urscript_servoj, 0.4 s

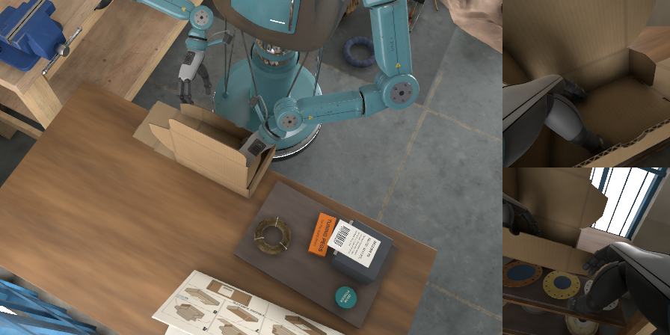R joints 50 41 -111 123 -32 -78 134, 358 -87 34, 30 42 -86, 95 -21 23, 60, tips 15 10 124, 21 84 125, 4 84 125. L joints 33 37 -60 104 11 -45 76, 481 94 19, 5 -42 -90, -100 -1 -6, 88, tips 15 5 124, 21 -98 126, 4 -99 125. Torso joints 263. Base. Camera 952 346 1252, -35 -15 -92, -46 89 3
servoj([0.8695, 0.7209, -1.9294, 2.1538, -0.5622, -1.3535, 2.3348]) # right
rq_move(96) # right
set_thumb([0.015, 0.010, 0.124]) # right
set_index([0.021, 0.084, 0.125]) # right
set_middle([0.004, 0.084, 0.125]) # right
servoj([0.5785, 0.6520, -1.0502, 1.8077, 0.1864, -0.7770, 1.3314]) # left
rq_move(20) # left
set_thumb([0.015, 0.005, 0.124]) # left
set_index([0.021, -0.098, 0.126]) # left
set_middle([0.004, -0.099, 0.125]) # left
set_torso([0.263])
set_base([0.000, 0.000, 0.0000])

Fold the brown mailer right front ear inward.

servoj([0.9439, 0.6200, -1.8609, 2.0064, -0.4208, -1.2632, 2.3154]) # right
rq_move(95) # right
servoj([0.5685, 0.6481, -1.0553, 1.7871, 0.1768, -0.7594, 1.3296]) # left
rq_move(24) # left
set_thumb([0.009, 0.005, 0.124]) # left
set_middle([0.003, -0.096, 0.126]) # left
set_torso([0.264])
set_base([0.000, 0.000, -0.0001])
